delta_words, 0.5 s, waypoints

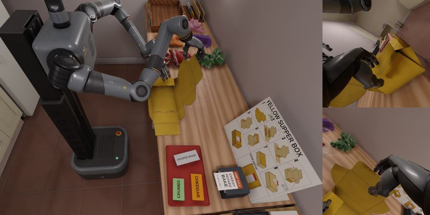R 204 607 850, 1 100 1, 97 -1 24, 50, tips 17 13 123, 27 80 124, 6 80 124, -16 80 121. L 69 832 926, 45 82 -35, -10 43 90, 48, tips 17 -15 123, 26 -78 125, 6 -79 125, -15 -79 121. Base. Camera 1743, 5 78 62, 100 -6 0

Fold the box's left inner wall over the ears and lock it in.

R right 33 down 7 away 10 cw 8 tipright 1 close 1t500501500i500500500m500500500r500500500 L down 11 away 4 tipaway 2 tipleft 1 close 14t500500500i498515498m500501500r500500500 B500500500
